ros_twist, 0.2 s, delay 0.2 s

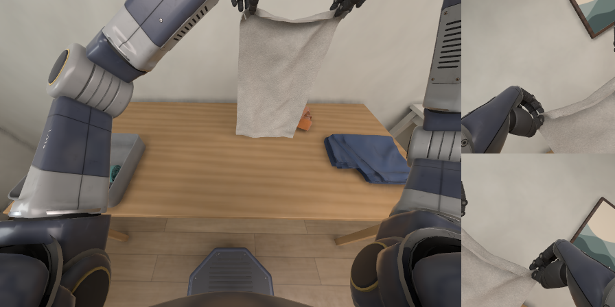R 621 -268 1344, 58 10 -80, 81 -2 59, 0, tips 14 40 125, 25 50 126, 4 53 126, -13 47 122, -28 49 110. L 621 -55 1343, 58 -11 -81, -81 -1 -58, 0, tips 16 -44 122, 22 -60 126, 4 -56 125, -12 -52 121, -27 -54 109. Base. Head 0 52. Camera 109 -2 1419, 62 0 -79, 0 -100 0

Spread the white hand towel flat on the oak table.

right_twist: {linear: {x: 0.000, y: 0.000, z: 0.000}, angular: {x: 0.00, y: 0.00, z: 0.00}}
right_gripper: {position: 0.000}
right_thumb: {thumb_x: 0.000, thumb_y: 0.000, thumb_z: 0.000}
right_index: {index_x: 0.000, index_y: 0.000, index_z: 0.000}
right_middle: {middle_x: 0.000, middle_y: 0.000, middle_z: 0.000}
right_ring: {ring_x: 0.000, ring_y: 0.000, ring_z: 0.000}
right_little: {little_x: 0.000, little_y: 0.000, little_z: 0.000}
left_twist: {linear: {x: 0.000, y: 0.000, z: 0.000}, angular: {x: 0.00, y: 0.00, z: 0.00}}
left_gripper: {position: 0.000}
left_thumb: {thumb_x: 0.000, thumb_y: 0.000, thumb_z: 0.000}
left_index: {index_x: 0.000, index_y: 0.000, index_z: 0.000}
left_middle: {middle_x: 0.000, middle_y: 0.000, middle_z: 0.000}
left_ring: {ring_x: 0.000, ring_y: 0.000, ring_z: 0.000}
left_little: {little_x: 0.000, little_y: 0.000, little_z: 0.000}
cmd_vel: {linear: {x: 0.000, y: 0.000}, angular: {z: 0.00}}
head: {pan: 0.00, tilt: 0.00}
